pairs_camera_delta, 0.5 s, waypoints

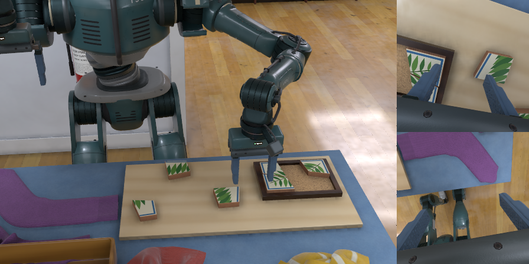R -398 -110 1028, 1 84 55, -99 10 -14, 110. L 122 100 1074, 0 84 55, -99 6 -9, 68. Base. Camera 738, -1 -84 -55

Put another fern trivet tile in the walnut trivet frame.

R: position x=+0 y=+0 z=+0 | L: position x=-57 y=+21 z=-12 rotation rx=-0.1 ry=+2.7 rz=+1.7 | base forward=+0 left=+0 turn_left=+0.0
